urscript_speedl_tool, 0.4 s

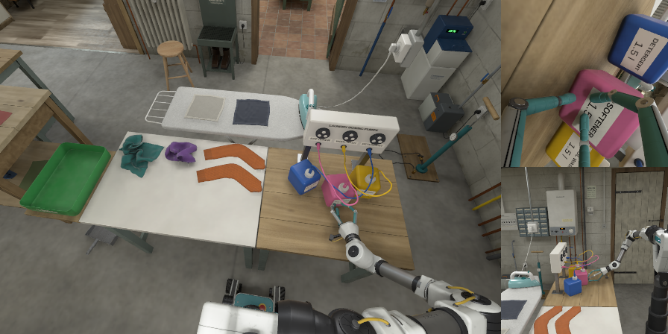R 430 1102 463, 3 44 90, 2 -90 44, 28, tips 0 -22 200, 17 6 197, -19 11 199. Base. Camera 1152, 0 85 53, 100 1 0

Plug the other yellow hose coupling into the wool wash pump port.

speedl(in_tool([-0.001, 0.023, 0.049, 0.00, 0.00, 0.00]), a=5)
rq_move(205)
set_thumb([0.000, 0.000, 0.000])
set_index([0.005, 0.009, 0.004])
set_middle([0.000, 0.000, 0.000])
set_base([0.000, 0.000, 0.000])
